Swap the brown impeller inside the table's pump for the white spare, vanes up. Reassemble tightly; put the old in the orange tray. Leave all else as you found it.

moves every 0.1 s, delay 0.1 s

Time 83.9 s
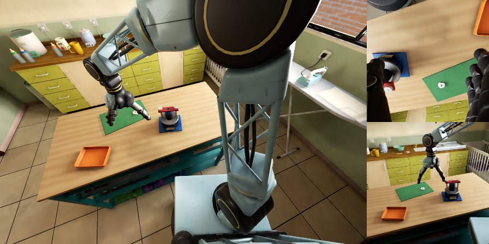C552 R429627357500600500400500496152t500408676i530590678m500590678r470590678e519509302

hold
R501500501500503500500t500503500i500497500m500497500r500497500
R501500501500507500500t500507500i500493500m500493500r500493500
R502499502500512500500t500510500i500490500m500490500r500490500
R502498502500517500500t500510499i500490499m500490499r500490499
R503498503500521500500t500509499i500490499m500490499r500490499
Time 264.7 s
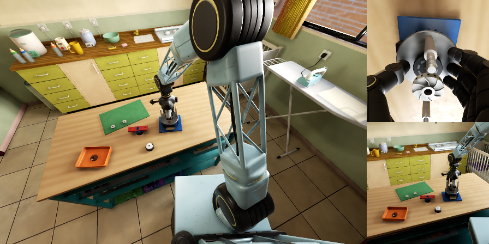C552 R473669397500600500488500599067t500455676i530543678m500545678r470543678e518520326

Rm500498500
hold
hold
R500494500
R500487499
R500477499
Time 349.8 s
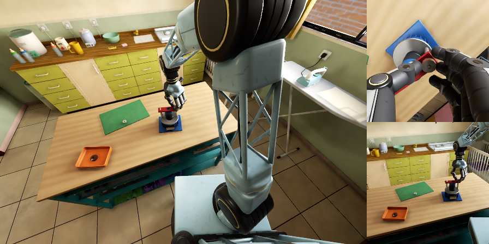C552 R485647399505600496583494444025t500477676i530515677m500525679r470514677e519513313

Rt500495500i500505500m500504500r500505500
Rt500490500i500512501m500506499r500512501
Rt500489500i500511501m500504499r500511501
Rt500489501m500501500r500508501
Rt500491501i500504500m500499500
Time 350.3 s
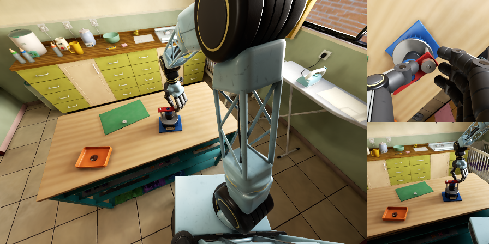C552 R485647399505600497583494444037t500470675i530526678m500530678r470526678e519513313

Rr500502500
Rt500499500
Rt500505500
hold
hold
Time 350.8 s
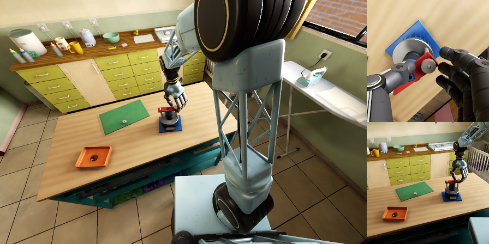C552 R485648399505600496583494444040t500466676i530528678m500529679r470528678e519513313

hold
R501494500502500503500t500502500
R501488499504500505500
R501483499503499504500
R497483499501497502500
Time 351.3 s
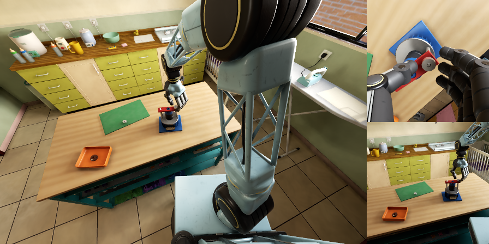C552 R485644399501600500583499444037t500469676i530528678m500529679r470528678e521511311

R488486501500491501500
R478488500500484500500
R466491501500477500500
R456495500500472500500
R450498501500469500500
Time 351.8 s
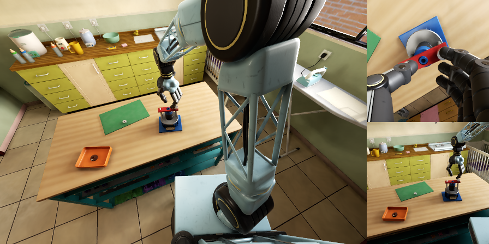C552 R474638399500600500595500468037t500470676i530528678m500529679r470528678e522511309

R447500500500469500500e485511518
R446503500500469500500
R447506501500469500500
R447508500500469501500
R447510500500469501500
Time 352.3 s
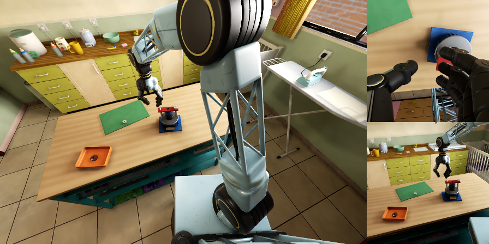C552 R447639399501600500597499524037t500470676i530528678m500529679r470528678e513517318

R448512501500469501500
R448515500500469500500
R449518500500470501500
R450521500501470501500
R453524500501469501500
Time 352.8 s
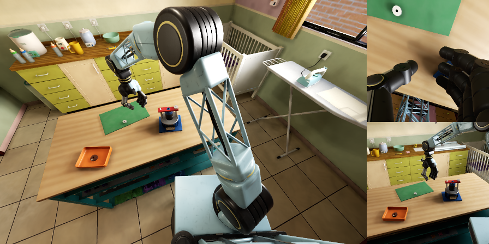C552 R420647399501600499569500572037t500470676i530528678m500529679r470528678e500528329

R454527500500469501500
R457531501500470501500e477534524
R460535501500470501500e478536523
R465539500501469501500e479535520
R470541500501469501500
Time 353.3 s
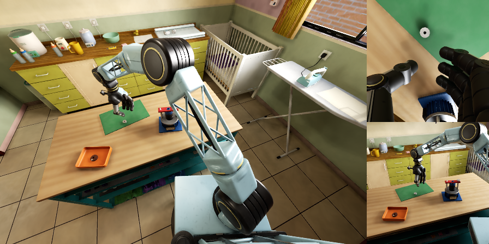C552 R397663399501600499520501598037t500470676i530528678m500529679r470528678e487545341

R478538500501471501500
R486533501500475501500
R493524500500482501500
R497516500500489500500
R499507500
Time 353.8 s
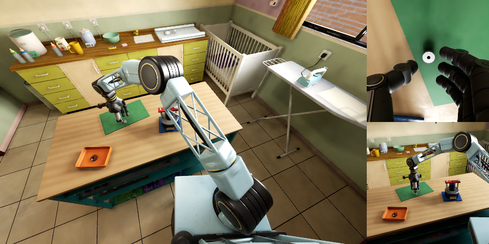C552 R388680399500600499477501597037t500470676i530528678m500529679r470528678e479560348

hold
hold
R500499500
hold
R499504499
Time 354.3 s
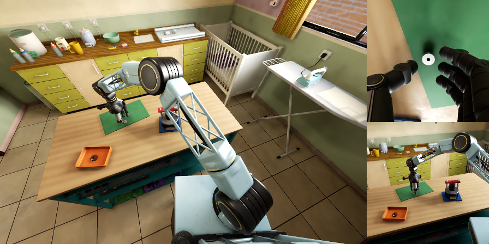C552 R388681399500600500475500597037t500470676i530528678m500529679r470528678e479562349

R499509499
R499514500
R500516500t500502500i500499500m500497499r500498500
R501513500t500501500i500499500m500498499r500499500
R500509500t500504499i500498499m500497499r500498499
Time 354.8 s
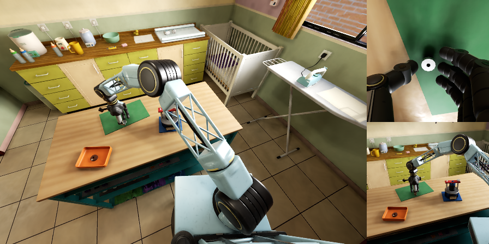C552 R387687399501600500475501597034t500470676i530528678m500528678r470527678e477564350

R500504500t500501500i500499500m500499500r500499500
Rm500501500
Rt500504499i500498500m500498500r500498500
Rt500509497i500496499m500496499r500495499
Rt500511497i500494499m500494499r500494499
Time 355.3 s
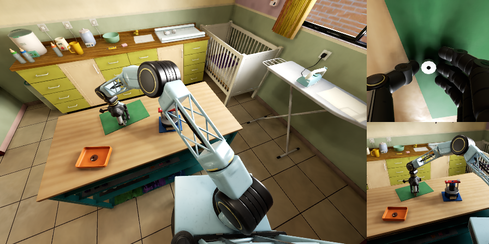C552 R387688399500600500475500597030t500473675i530526678m500526678r470525678e477565350

Rt500509498i500495499m500495499r500495499
Ri500496499m500494499r500496499
Rt500506498i500497499m500492498r500497499
Rt500506499i500497500m500491498r500497500
hold
hold
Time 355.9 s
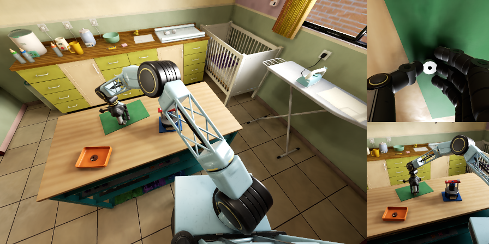C552 R387688399500600500475500597022t500480674i530519676m500525678r470518676e477565350

R500496500t500507498i500498500m500490498r500498500
R500491500m500489498
R500482500500499501500i500498500m500489497
R501474500500497501500t500507498m500488497r500498500
R503465500500488500500
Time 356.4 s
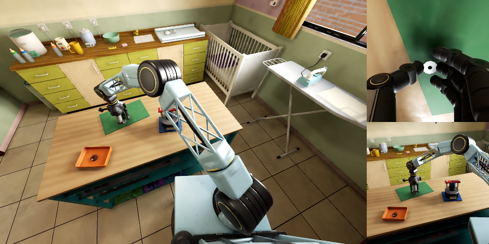C552 R387685399500600500474500597021t500481674i530517676m500525679r470516677e478563349

R505459499500478499500i500499500e517484500
R508455499500467500500
R512454499500460500500
R518456498500456500500t500508497m500487496
R523459497500455499500
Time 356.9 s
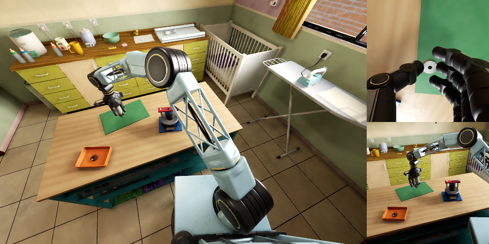C552 R390664399500600500435500576021t500481675i530515676m500525679r470514677e487554349

R528463498500455499500
R532467497500456499500e537481504
R536472497499457499500
R539477496499457499500
R541482496499457499500
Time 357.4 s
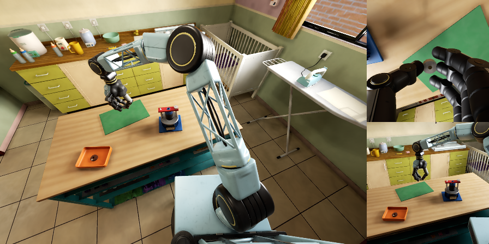C552 R405645397500600501400500506021t500481675i530515676m500525679r470514677e506543350

R542486495500457500500
R544489496500457500500
R546493496499457499500e545492503
R545495496499456499500e545496505
R545500496499456499500e545498505
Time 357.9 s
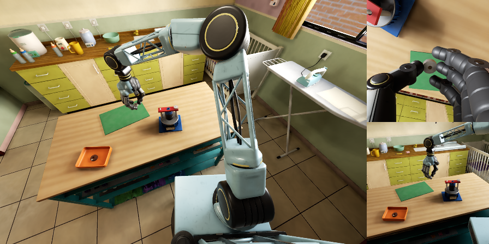C552 R427638395499600501425500434021t500481675i530515676m500525679r470514677e528534350

R544501496500455499500e544499504
R538503496500456499500e539503506
R531504497499460499500e534507507
R522504498499470499500
R515503499500481499500
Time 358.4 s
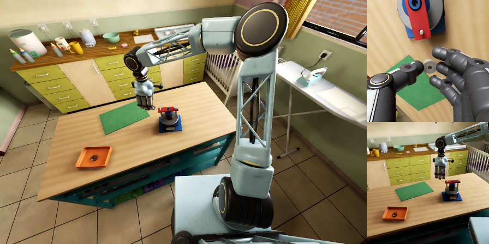C552 R447639393499600500494500400021t500481675i530515676m500525679r470514677e550535352

R507502499500491499500
hold
hold
hold
R506500502
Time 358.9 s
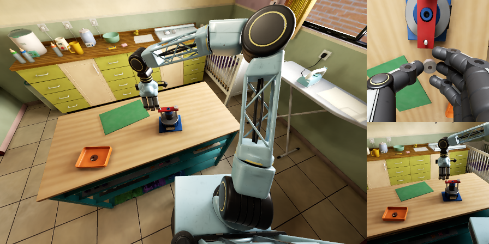C552 R451640393500600500512500401021t500481675i530515676m500525679r470514677e554536353

R512501504
R518502506
R518503506
R515504506
R511505504
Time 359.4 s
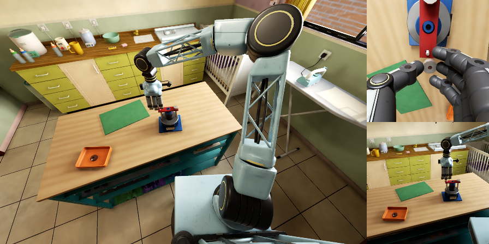C552 R457641395500600500511500401021t500481675i530515676m500525679r470514677e559535352

R506506502
R503505501500499500500
R500504500500496500500t500507498i500499500m500486496r500499500
R500503500500492500500
R500502500500490500500
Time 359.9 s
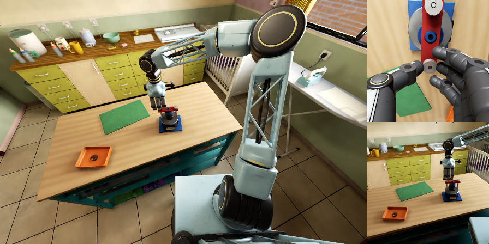C552 R461643396500600500514500401021t500481675i530515676m500525679r470514677e561536352

R500501500500490500500
R499502500500490500500
R499503500500489500500e505509508
R500503500500489500500
R501503500500490500500
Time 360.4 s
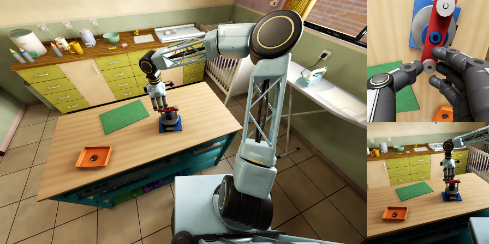C552 R460645396500600500532500405021t500480675i530515676m500524679r470514676e562539355

R500503499
R500504500
R500503500
hold
R500501500
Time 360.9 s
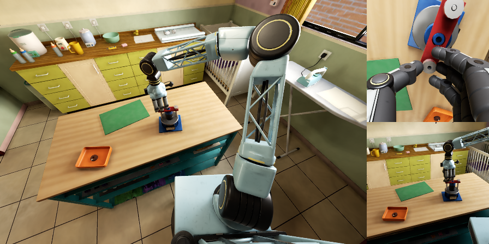C552 R460646396500600500540500408021t500480675i530515676m500524679r470514676e563541357

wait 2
R501501500500505500500
R501501499500512500500
R501501498500522500500
R501501498500531500500
R500501498500540500500t500510497i500499500
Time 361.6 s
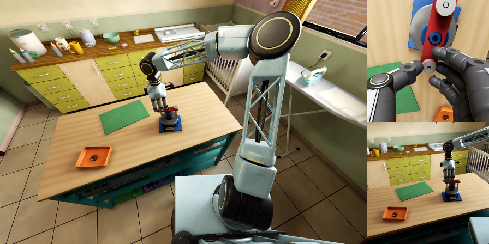C552 R460646396500600500524500403021t500479675i530515676m500523679r470514676e561539355

R501501498500546500500
R500501498500549501500e485482482
R500501498500549501500
R500501498500549500500
R500501498500549500500
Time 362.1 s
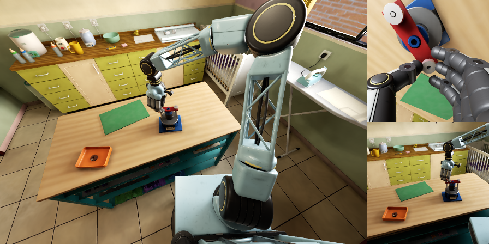C552 R461646395500600500447500415021t500479676i530514676m500523679r470514676e554530346

R500501498500549500500
R500501499500549500500e484489485
R499501499500550500500
R499501499500550501500
R499500499500549501500
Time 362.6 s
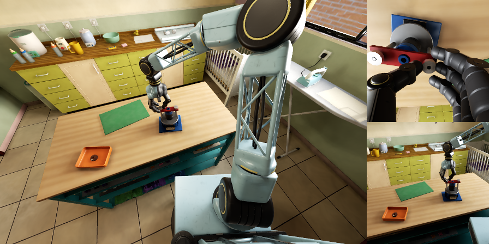C552 R461646395500600500401500486021t500479676i530514676m500523679r470514676e545523337

R499500499500549500500
R499501499500549500500
R499500500500549500500
R499500500500549500500e488495491
R499501500500548500500
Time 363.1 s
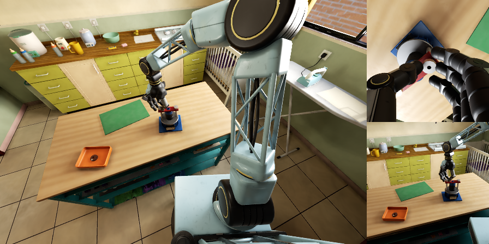C552 R461646395500600500427500568021t500479676i530514676m500523679r470514676e536518330

R500500500500547501500
R500500500501547500500
R500501500500547500500
R500500501500547500500
R500500501500547500500
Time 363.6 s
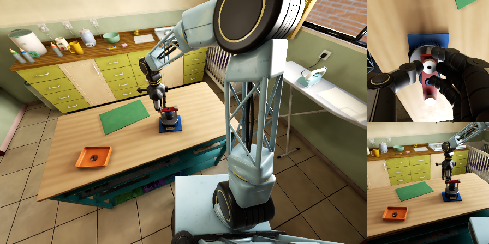C552 R460647395500600500504500600021t500480676i530514676m500524679r470514676e529516325

R500500500500546500500
R501500500500546500500
R501500500500547500500
R501500500500547500500e492499494
R501500500500546500500
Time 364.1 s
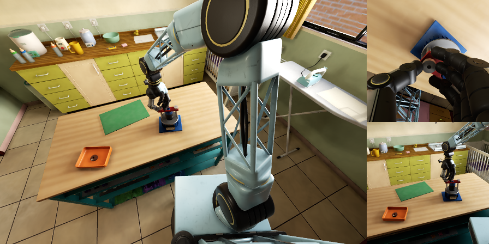C552 R460646395500600500577501563021t500480676i530514676m500524679r470514676e523515320

R502500500500546500500
R502500500500547500500
R502500499500547500500
R502500499500547499500
R502500499500546499500
